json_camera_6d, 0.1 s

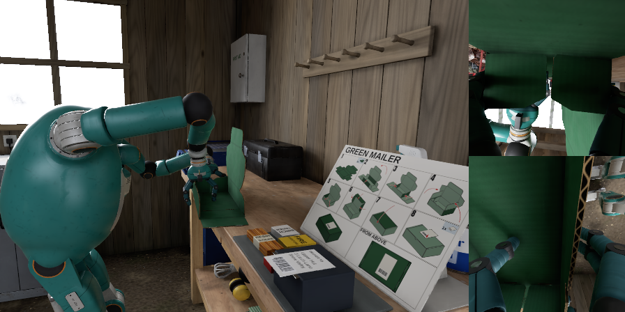R -132 173 1200, 4 96 28, -98 9 -18, 82, tips 0 -50 145, 12 49 146, -12 49 147. L -102 125 1319, 17 60 -78, 98 -2 20, 126, tips 0 90 135, 12 -86 139, -12 -90 136. Base. Camera 375, 1 -99 -16
{"right": {"position": [-0.132, 0.173, 1.200], "rotation": [0.198, 0.267, -0.943, -0.979, 0.094, -0.179], "gripper": 0.082, "thumb": [0.000, -0.050, 0.145], "index": [0.012, 0.049, 0.146], "middle": [-0.012, 0.049, 0.147]}, "left": {"position": [-0.102, 0.125, 1.319], "rotation": [-0.107, 0.799, 0.592, 0.980, -0.017, 0.199], "gripper": 0.126, "thumb": [0.000, 0.090, 0.135], "index": [0.012, -0.086, 0.139], "middle": [-0.012, -0.090, 0.136]}, "base": [0.000, 0.000, 0.000]}

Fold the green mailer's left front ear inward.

{"right": {"position": [-0.134, 0.188, 1.200], "rotation": [0.199, 0.265, -0.944, -0.980, 0.035, -0.197], "gripper": 0.067, "thumb": [0.000, -0.045, 0.147], "index": [0.012, 0.048, 0.146], "middle": [-0.012, 0.048, 0.146]}, "left": {"position": [-0.098, 0.128, 1.313], "rotation": [-0.108, 0.798, 0.593, 0.980, -0.016, 0.199], "gripper": 0.126, "thumb": [0.000, 0.086, 0.138], "index": [0.012, -0.074, 0.145], "middle": [-0.012, -0.086, 0.139]}, "base": [0.000, 0.000, 0.000]}
